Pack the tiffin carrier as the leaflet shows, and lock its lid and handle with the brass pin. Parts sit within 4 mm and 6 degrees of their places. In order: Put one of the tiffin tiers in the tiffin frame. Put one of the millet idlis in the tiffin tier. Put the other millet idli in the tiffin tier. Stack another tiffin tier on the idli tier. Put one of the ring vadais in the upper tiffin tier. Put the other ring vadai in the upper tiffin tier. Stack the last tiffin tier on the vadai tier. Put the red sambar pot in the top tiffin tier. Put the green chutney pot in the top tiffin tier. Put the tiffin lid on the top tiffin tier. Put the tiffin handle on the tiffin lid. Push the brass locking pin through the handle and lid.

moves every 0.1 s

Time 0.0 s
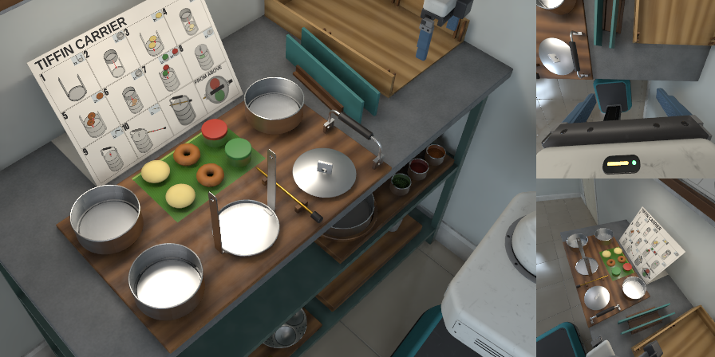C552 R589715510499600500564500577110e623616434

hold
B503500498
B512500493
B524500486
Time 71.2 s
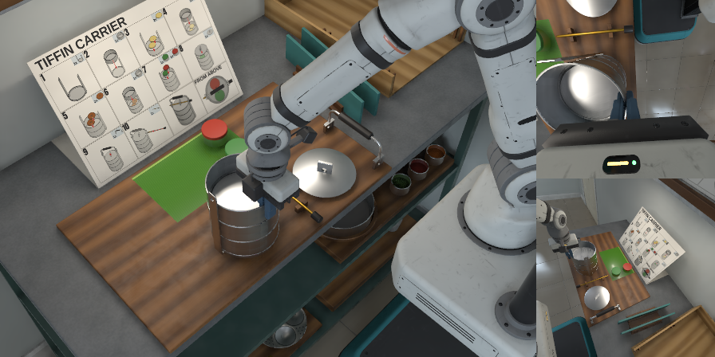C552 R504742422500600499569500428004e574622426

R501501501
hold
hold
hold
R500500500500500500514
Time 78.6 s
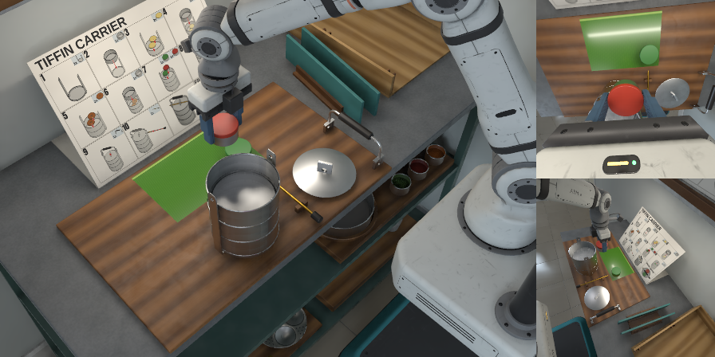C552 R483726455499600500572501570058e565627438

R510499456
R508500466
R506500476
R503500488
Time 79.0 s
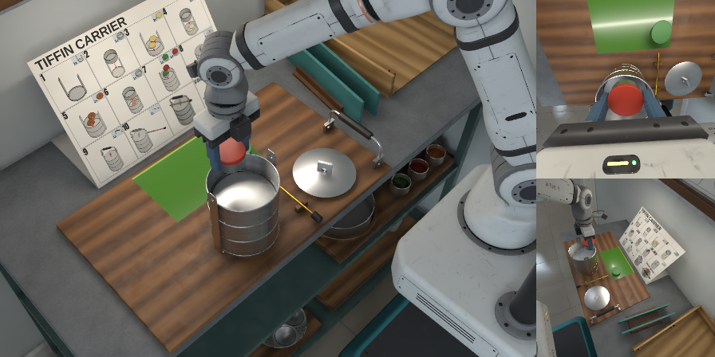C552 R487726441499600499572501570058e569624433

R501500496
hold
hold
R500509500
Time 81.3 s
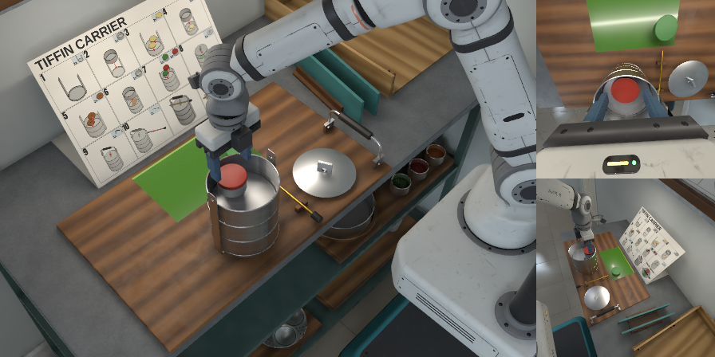C552 R487729440499600499572501570067e566626433

R501476514
R500488524
R500499532
R501512539
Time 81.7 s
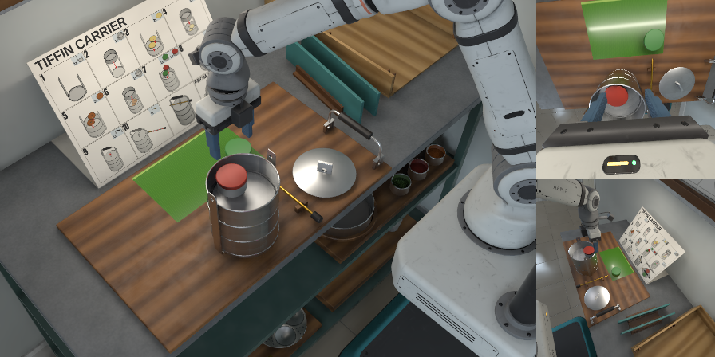C552 R487725450499600499572501570068e569625436

R501523544
R501533544
R501538541
R501542537
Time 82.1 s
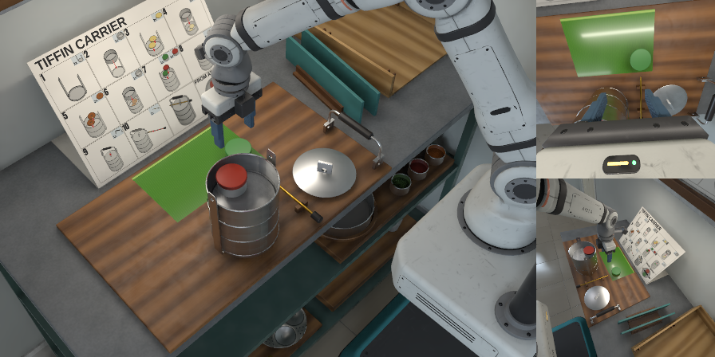C552 R487737465500600499572501570068e562629444

R501543534
R501540530
R501535525
R500526519
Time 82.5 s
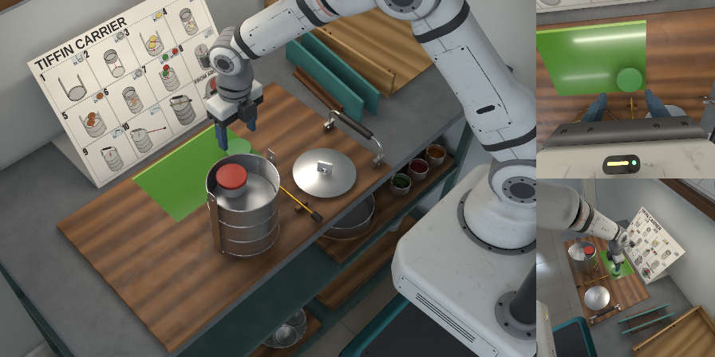C552 R487754479500600499572501570068e555637452

R500518513
R500509507
R501503502
hold
hold
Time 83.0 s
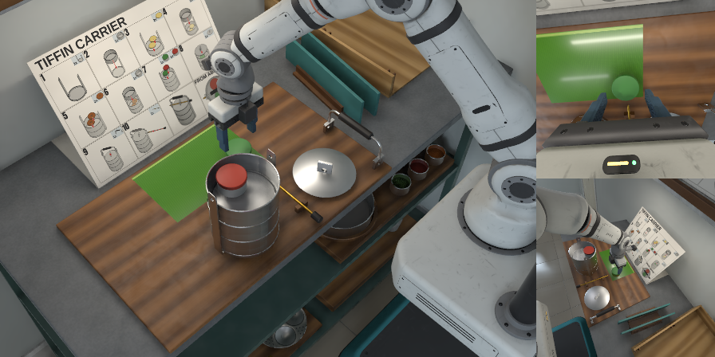C552 R487758481499600499572501570068e553639455

R500500500
R500504500
R500510500
R500517500
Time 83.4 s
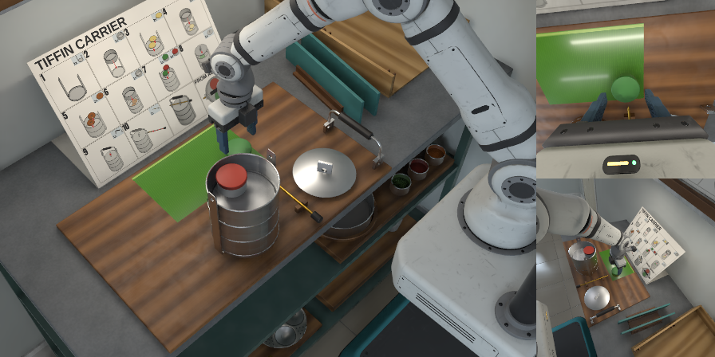C552 R487760481499600499572501570068e552640455

R500522500
R500521499
R500517499
R500512500
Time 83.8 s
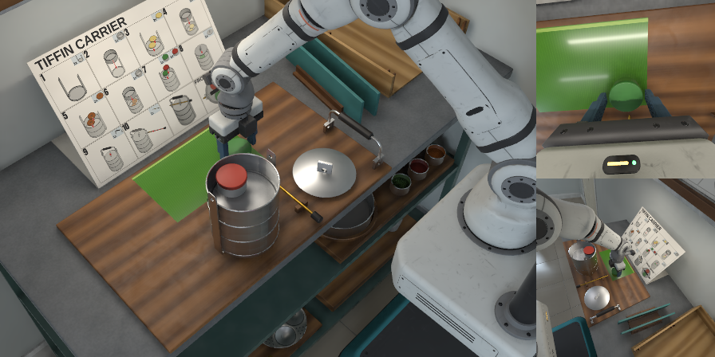C552 R487768481499600499572501570068e548644456

R500509500
R500505500
R500502500
hold
R500500500500500500486
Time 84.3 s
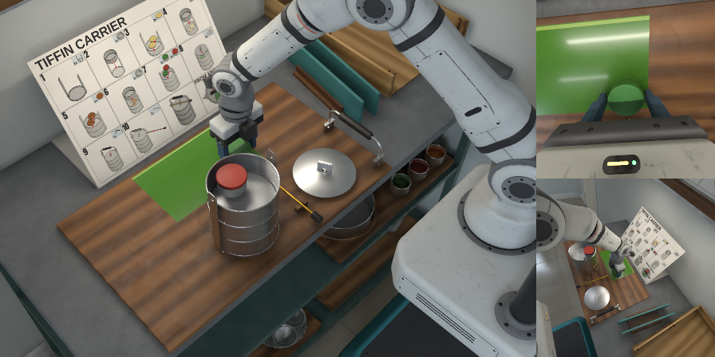C552 R487770481499600499572501570068e547645457

R500500500
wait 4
R500500500500500500495
hold
hold
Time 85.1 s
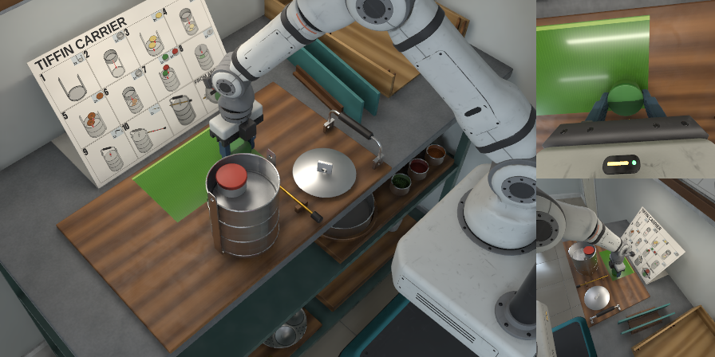C552 R487770481499600499572501570058e547645457

R500490500
R500478500
R501462499
R501453496
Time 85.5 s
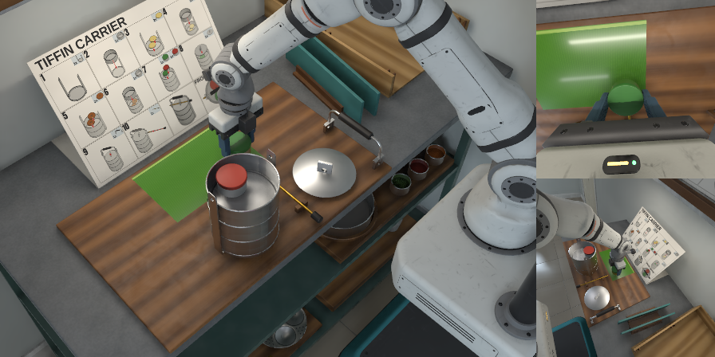C552 R487763481499600499572501570058e550642455

R502447489
R503445482
R505446475
R506449469
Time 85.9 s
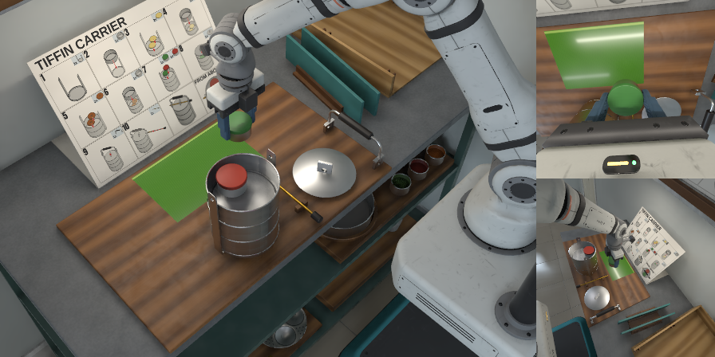C552 R488744476499600500572501570058e561631448

R508454464
R508457459
R509464454
R509472450
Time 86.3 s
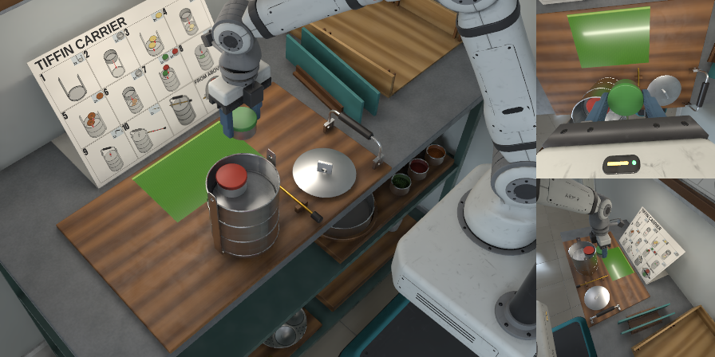C552 R491726461499600500572501570058e572623439

R510486449
R510499449
R509509451
R508513456
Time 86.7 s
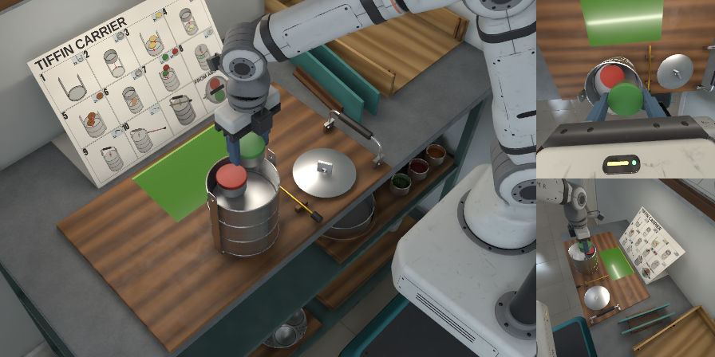C552 R496722439500600500572501570058e577620431

R507511466
R505508476
R502504487
hold
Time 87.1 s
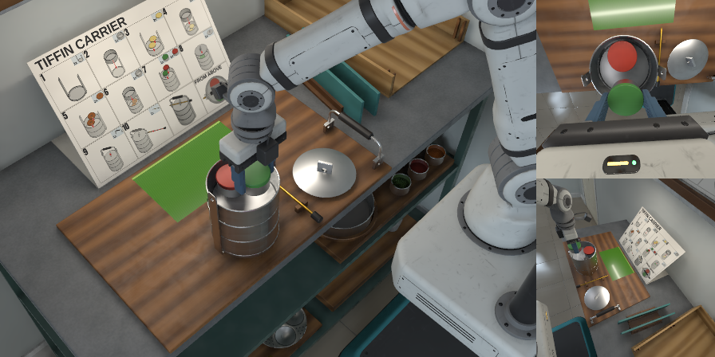C552 R498726428500600499572501570058e578620428

hold
hold
R501509500
R501519500
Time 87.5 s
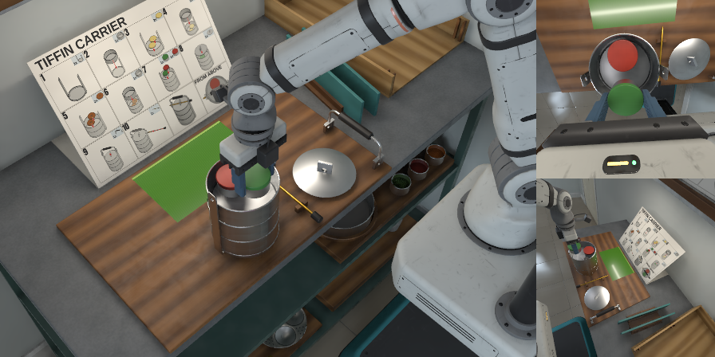C552 R498728428500600499572501570058e577620428

R501529500
R500531500
R500526500
R500518500
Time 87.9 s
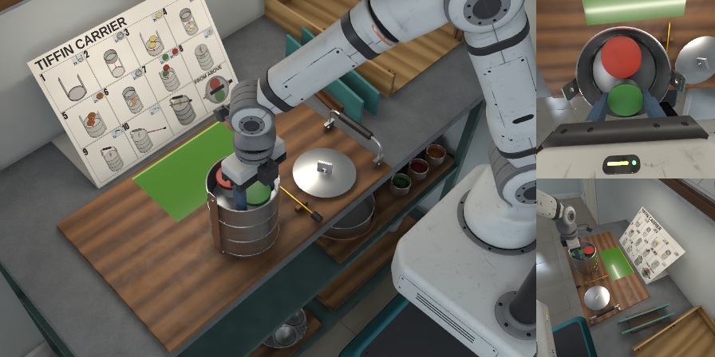C552 R498739428500600499572501570058e571623428

R500509500
R500505500500500500510
R500502500500500500504
hold
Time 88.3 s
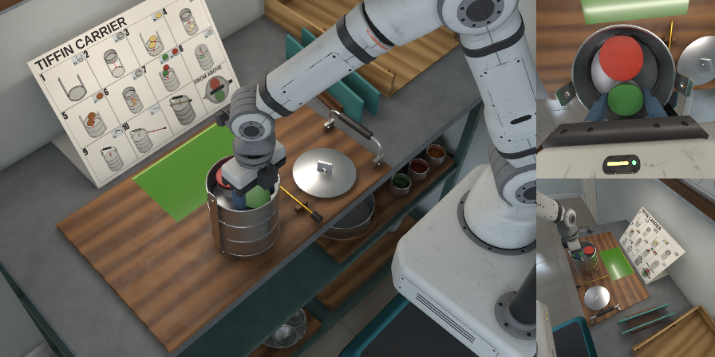C552 R498742428500600499572501570062e569624428

hold
hold
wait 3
R500490500
R500480500
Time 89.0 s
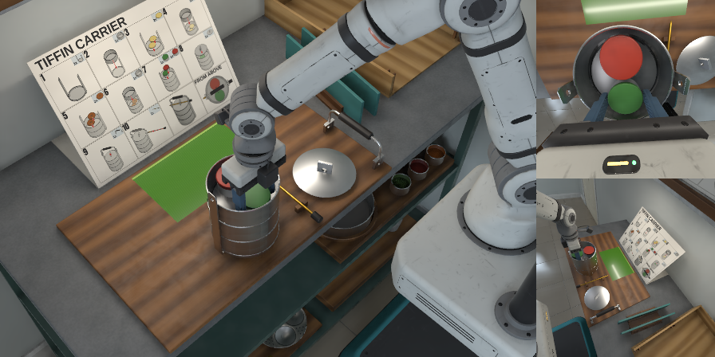C552 R498741428500600499572501570062e570624428

R501469501
R502464502500498500468
R506464507500495500500
R512470514500492500500
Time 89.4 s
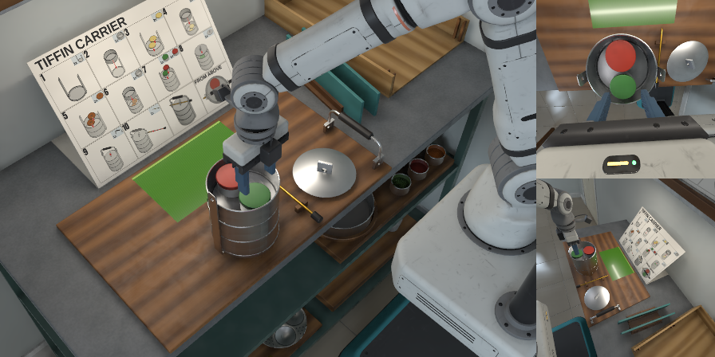C552 R500726430499600499568501573050e578620429

R521478524500489500500
R528486532500487500500
R532496537501486500500
R533507539501485499500
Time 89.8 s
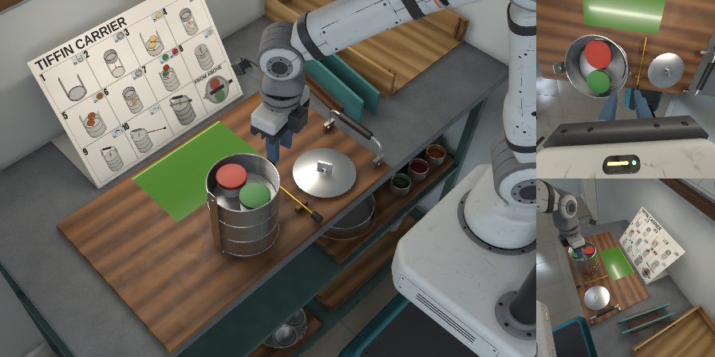C552 R511721443499600499554501584030e589616431

R532519538501484499500
R530529536500484500500
R528536532500485500500
R526541529501487500500
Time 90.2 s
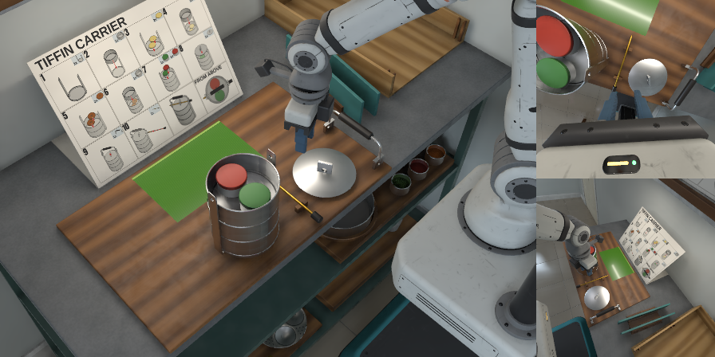C552 R522733457499600499535501594030e592616435

R523544527501492499500
R522544525
R520540523
R518535520
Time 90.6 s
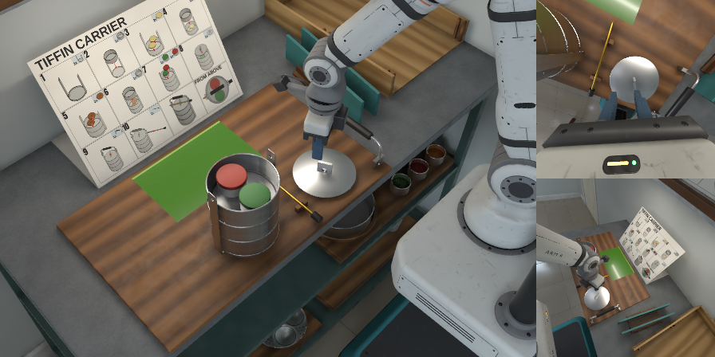C552 R531750467500600499531501595030e584619442

R513526515
R509519510
R505509505
R502503502
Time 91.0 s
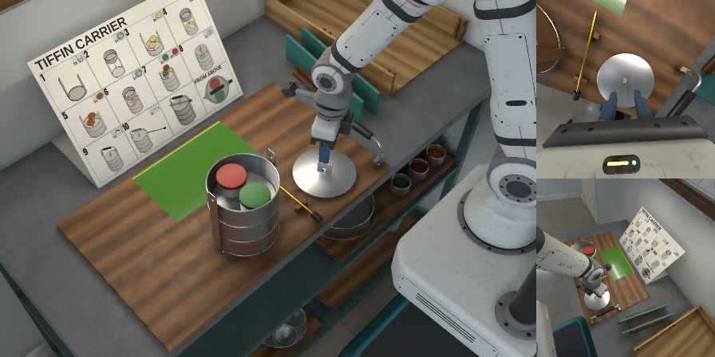C552 R534757470500600500531500595030e580621447

hold
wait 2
R500509500500497500500
R500519499500494500500
R500526500500495500500
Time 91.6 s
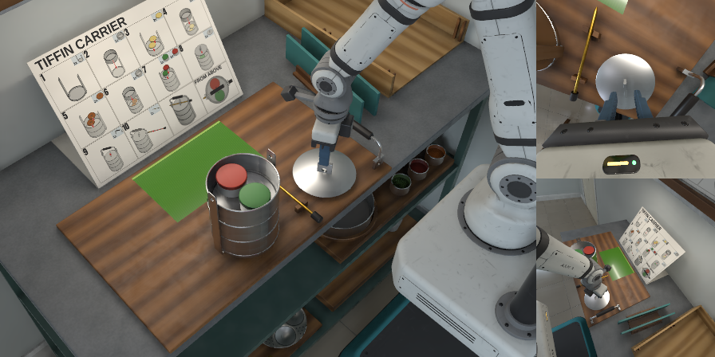C552 R534760470500600500527500596030e577623448

R500526500500497500500
R501520500
R500514500
R500506500
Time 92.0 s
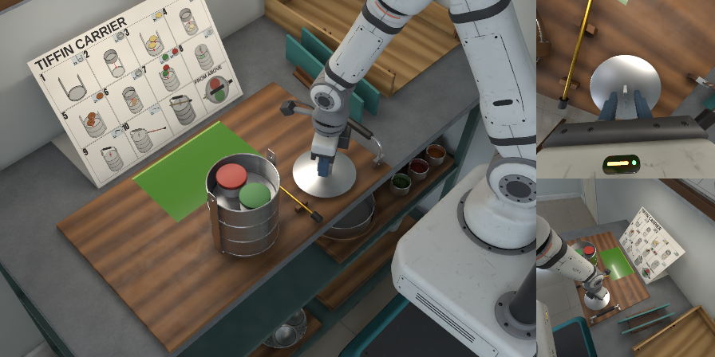C552 R534769470500600500524500597030e570627452

hold
hold
R500500500500500501470
hold
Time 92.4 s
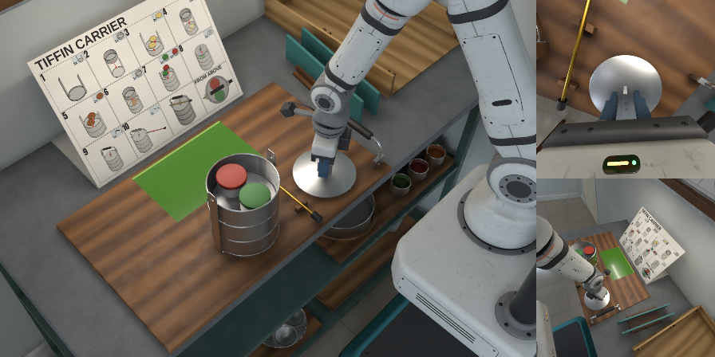C552 R534770470499600500524500597023e570627452

hold
hold
hold
hold
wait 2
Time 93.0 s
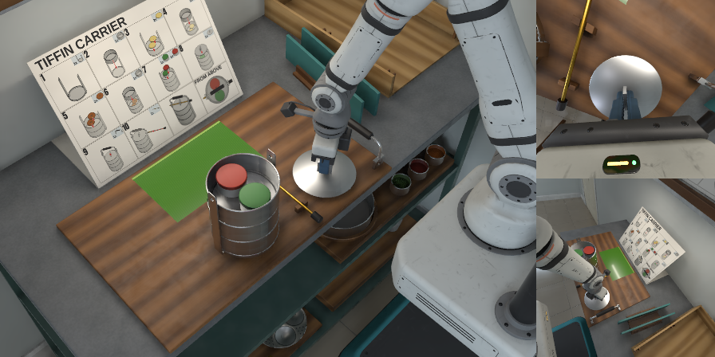C552 R534770470499600500524500597006e570627452

R500490500
R500478500500501499500
R499463499500504500500
R499454498500507500500
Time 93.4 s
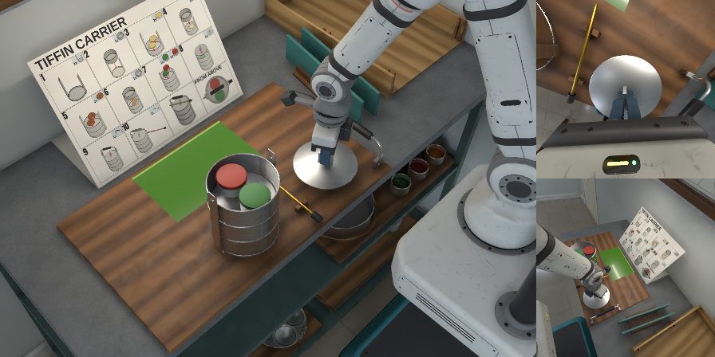C552 R534762470500600500526500596006e576623449

R497447498500510500500
R495443496500511500500
R490442494500512500500
R486444491500512500500
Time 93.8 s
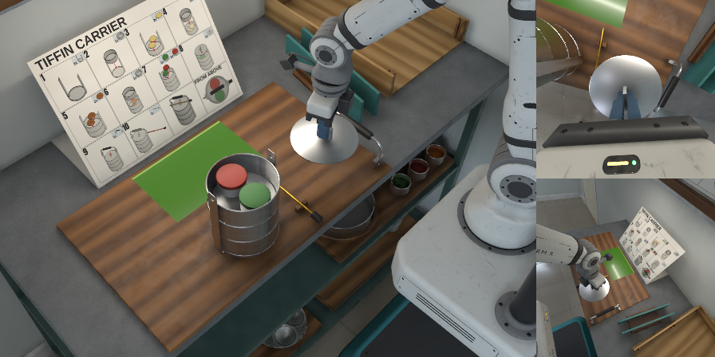C552 R532740469499600500540500591006e592616439

R481449487500512500500
R475455483500512500500
R468462478499512500500
R461470474499511500500
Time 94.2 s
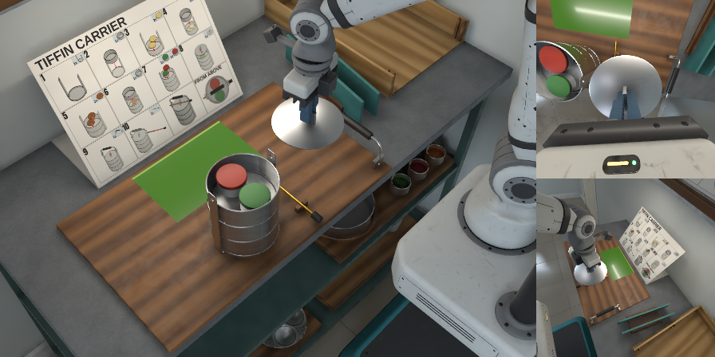C552 R520720461499600500557501582006e597615434

R456481470500511500500
R454491468500512500500
R456500470500511501500
R461505474499509501500
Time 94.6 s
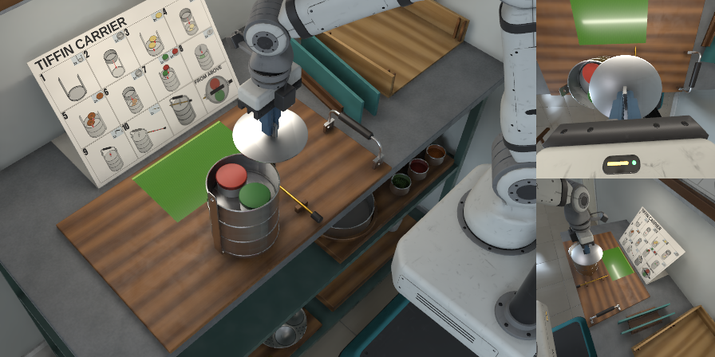C552 R503716448500600500569500573006e587617434

R471506480499506501500
R480505486
R490503493500501501500
hold
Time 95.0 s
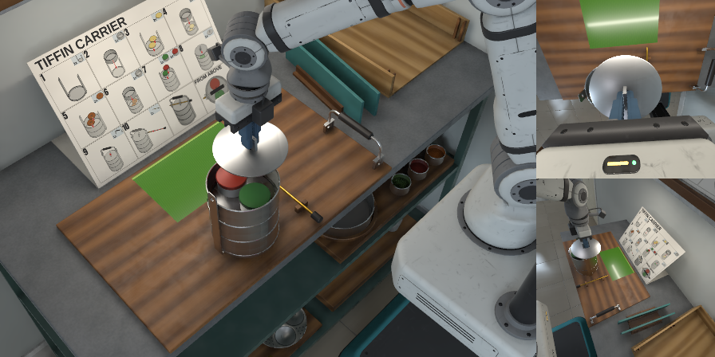C552 R496718443499600500572501569006e579620433

hold
R500499500
hold
R498499495
R495500487
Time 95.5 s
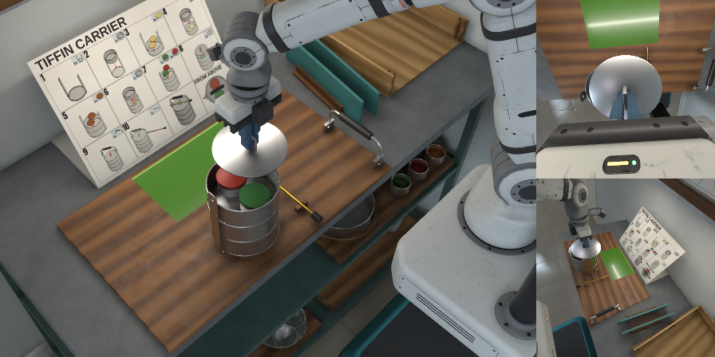C552 R495718443499600500572501569006e579620433

R493501480
R492503478
R494507482
R497513489
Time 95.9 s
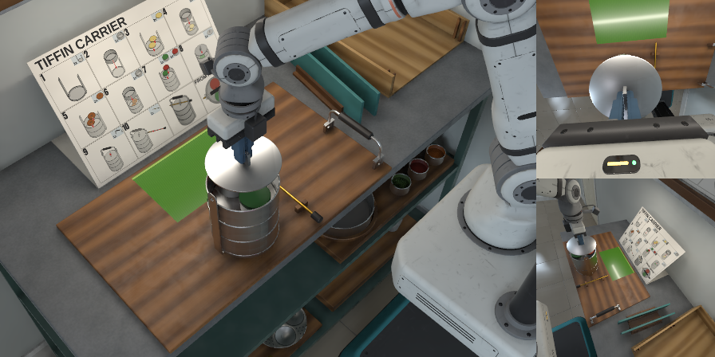C552 R493720435499600500572501570006e576621430

R499518496
R500520499
R500517500
R500513500
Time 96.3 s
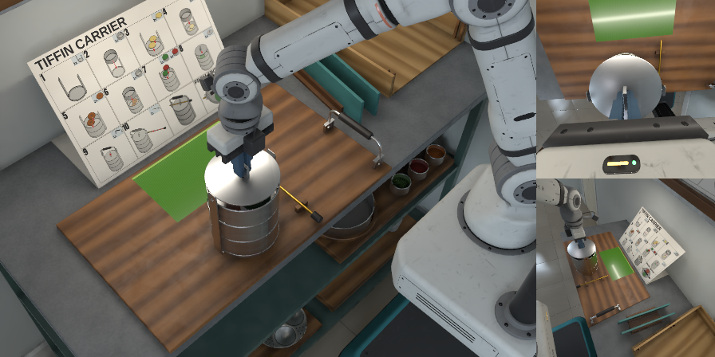C552 R492727434499600500572501570006e573622430

R500509500
R501507500
R500505500
hold
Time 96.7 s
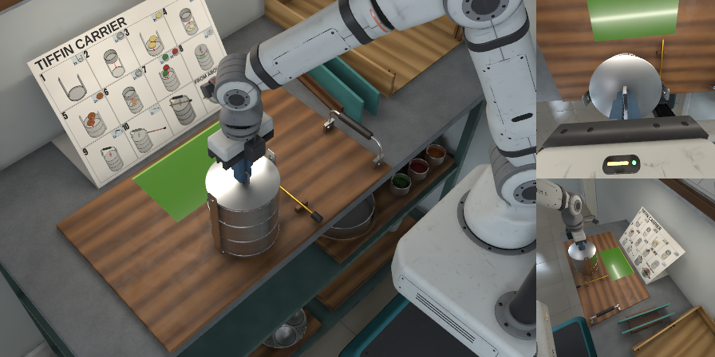C552 R492730434499600500572501569006e571623430

hold
hold
R501500500500500500516
hold
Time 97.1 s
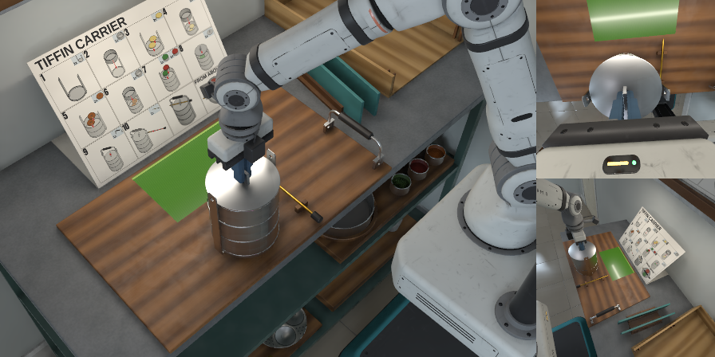C552 R492731434499600500572501569010e571623430

hold
hold
R500498500
R500490500
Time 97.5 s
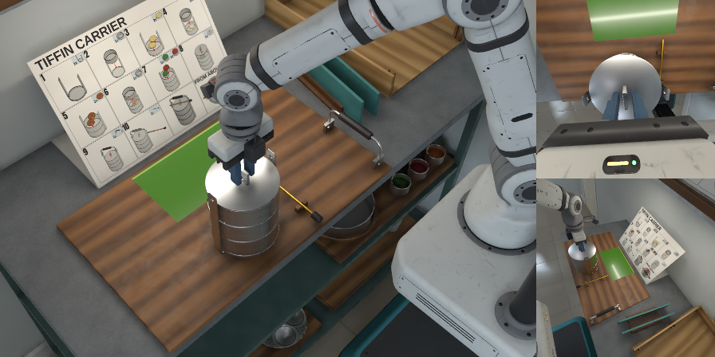C552 R492731434499600500572501569022e571623430

R500481500
R502475502
R505474504500500500518
R512476512
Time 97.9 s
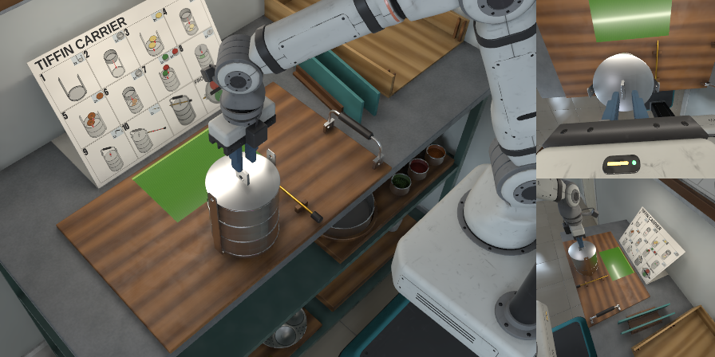C552 R493721435499600500572501570022e576621430

R520481519
R530488527
R535496532
R538504536
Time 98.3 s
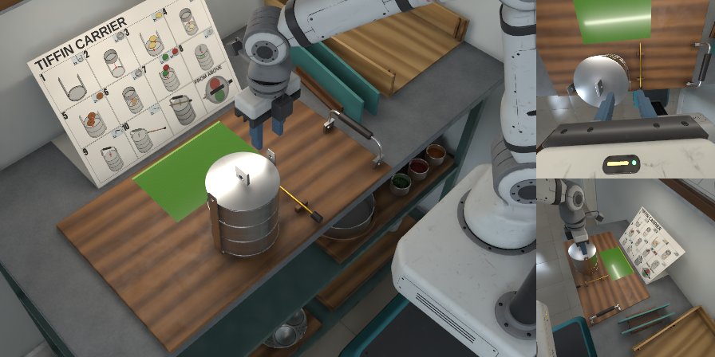C552 R505717446498600500572502570040e587617432

R540511537500500499500
R540517537
R539521536
R537524535
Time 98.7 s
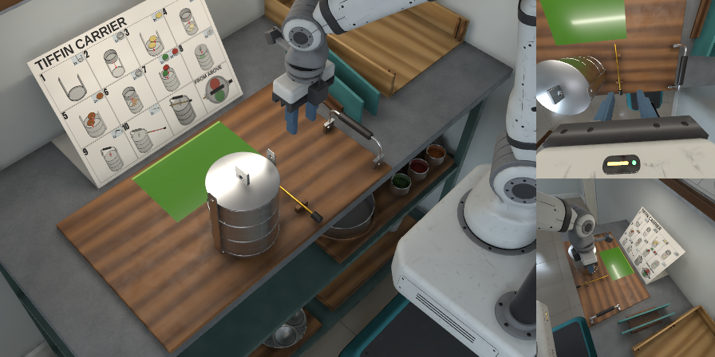C552 R521724461499600499572501570040e594615435

R537525535
R537526535
R537527535
R536527534
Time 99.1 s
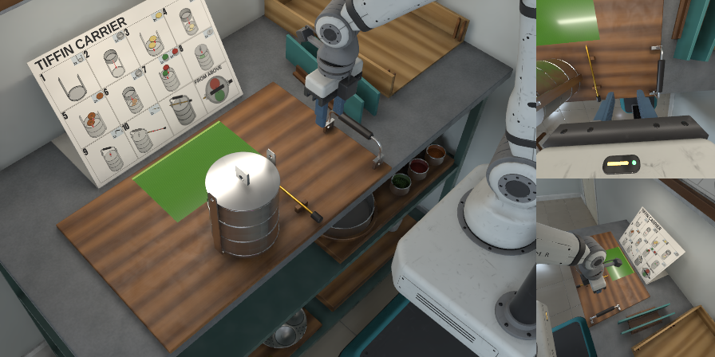C552 R536735475499600499572501569040e596615439

R535527533
R533525530
R529522527
R521516521
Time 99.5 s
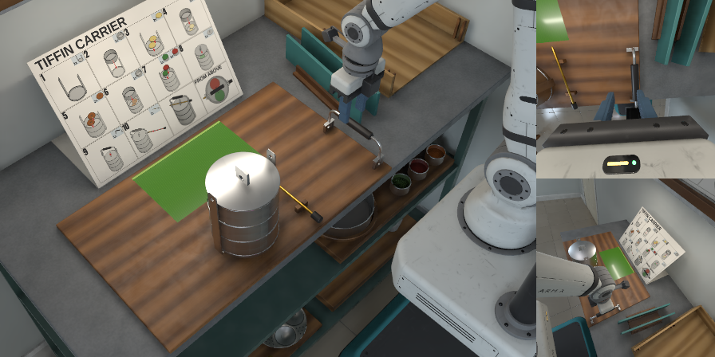C552 R548744487499600499572501569040e595616445

R515511515
R508506507
hold
hold
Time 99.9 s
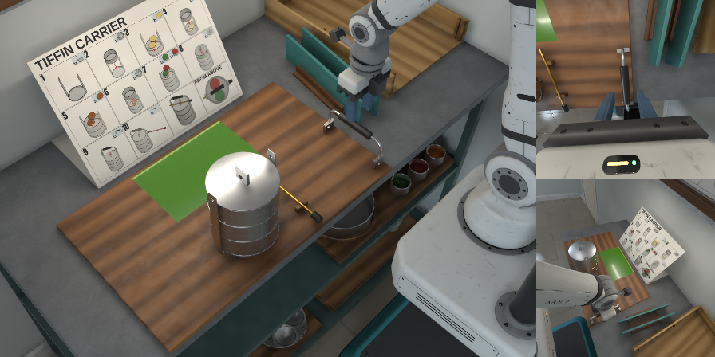C552 R551746489499600500572501569040e595617448

hold
hold
R499509501
R499519501
R499526501
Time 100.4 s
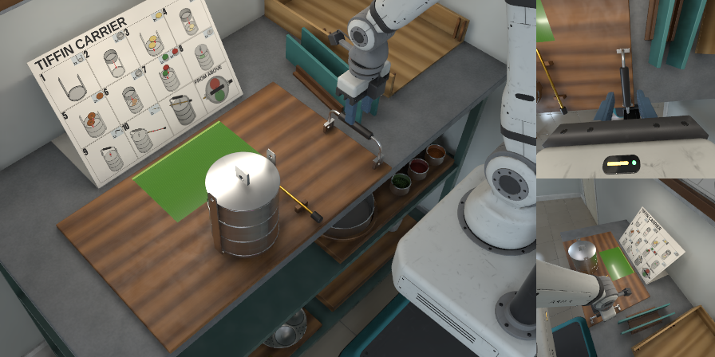C552 R551750490499600500572500569040e592618450

R500525501
R501520500
R500514500
hold
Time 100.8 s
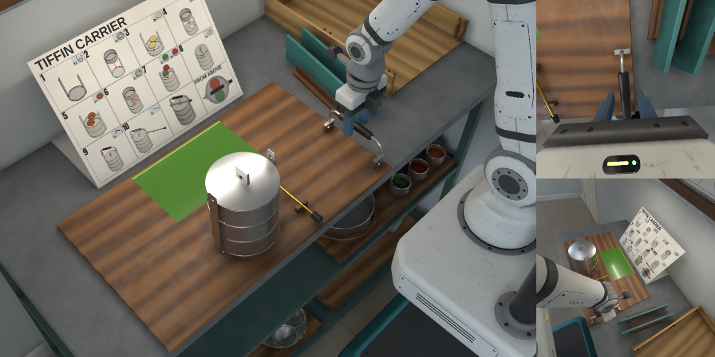C552 R551758490499600500572500569040e587621455

hold
hold
R501500500500500500460
hold
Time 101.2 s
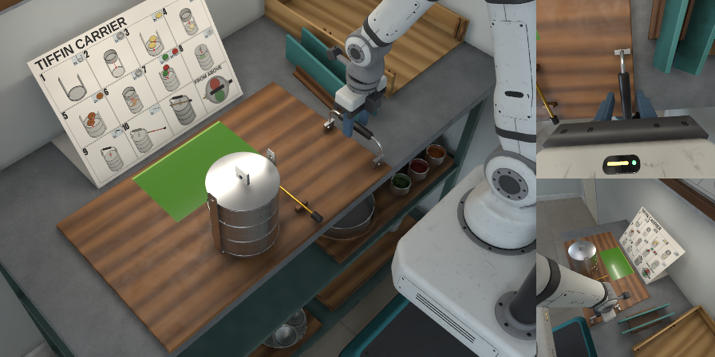C552 R551758490499600500572500569040e586621456

hold
hold
hold
hold
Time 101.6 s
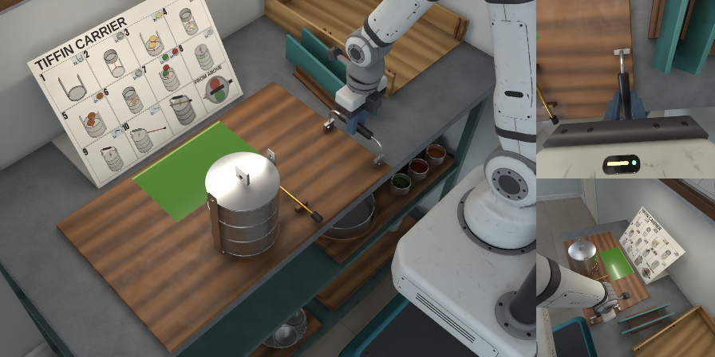C552 R551759490499600500572500569017e586621456

hold
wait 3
R500491500
R499480500500501500500
R499468498500506500500
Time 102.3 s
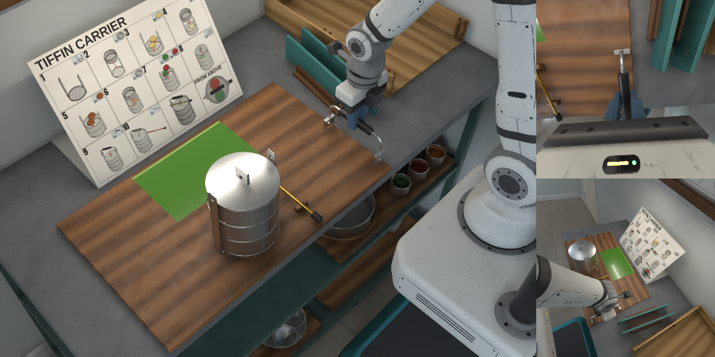C552 R550754490499600500573500569017e589620454

R498463496500511500500
R495460495500516500500
R492461493500518500500
R489462490500519500500
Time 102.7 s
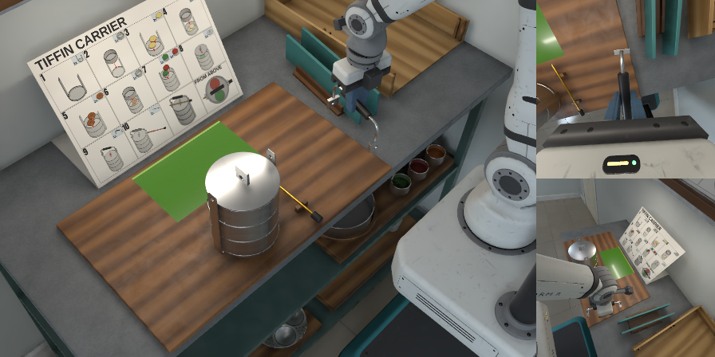C552 R549740488499600500584500554017e598616444

R487464488500519500500
R484466485499519500500
R482469483499519500500
R479472481500519500500
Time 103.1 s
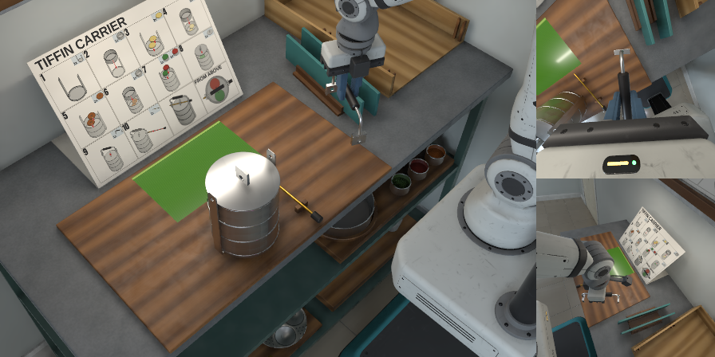C552 R542725481499600500597500526017e603614437

R478474479500519500500
R476476478500520501500
R475478477499520501500
R475480476499519500500
